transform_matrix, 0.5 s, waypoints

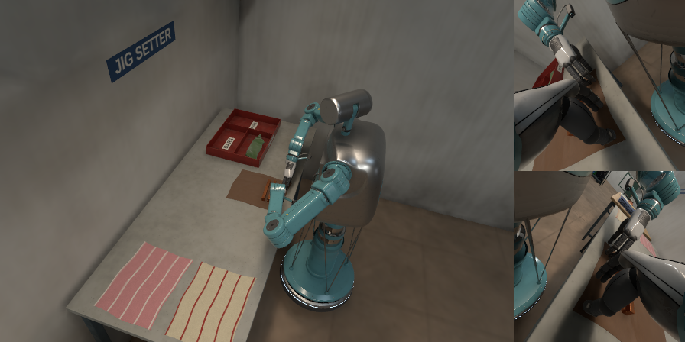R 294 -70 24, 0 0 -100, 10 99 0, 51, tips 15 14 124, 21 80 125, 4 80 125. L 296 90 24, 0 0 -100, -11 99 0, 50, tips 15 -14 125, 21 -79 125, 5 -80 126. Base. Camera 117 1285 1292, 19 -73 -66, -95 -31 6
right matrix: -0.995 0.103 0.001 0.294 0.103 0.995 0.004 -0.070 -0.001 0.004 -1.000 0.024; gripper: 0.051; thumb: 0.015 0.014 0.124; index: 0.021 0.080 0.125; middle: 0.004 0.080 0.125
left matrix: -0.993 -0.115 0.000 0.296 -0.115 0.993 0.001 0.090 0.000 0.001 -1.000 0.024; gripper: 0.050; thumb: 0.015 -0.014 0.125; index: 0.021 -0.079 0.125; middle: 0.005 -0.080 0.126
base: 0.000 0.000 0.000

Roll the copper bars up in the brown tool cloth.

right matrix: -0.995 0.104 0.000 0.294 0.104 0.995 0.004 -0.070 0.000 0.004 -1.000 0.013; gripper: 0.050
left matrix: -0.993 -0.115 0.000 0.297 -0.115 0.993 0.001 0.090 0.000 0.001 -1.000 0.011; gripper: 0.051
